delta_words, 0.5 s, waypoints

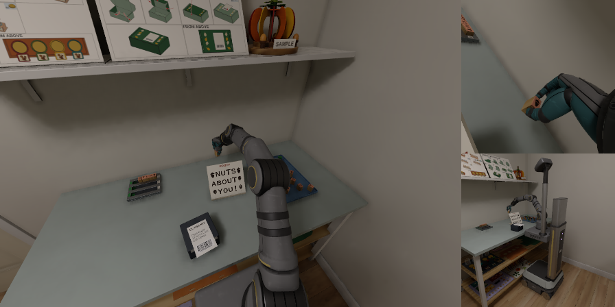R -73 513 677, -9 99 11, -58 -14 80, 11, tips 13 22 104, 13 54 105, 6 38 53. Base. Camera 677, 0 62 79, 100 0 0

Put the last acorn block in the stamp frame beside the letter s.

R left 92 down 78 away 50 cw 16 close 11t501508498i502491498m500500500 B500500500
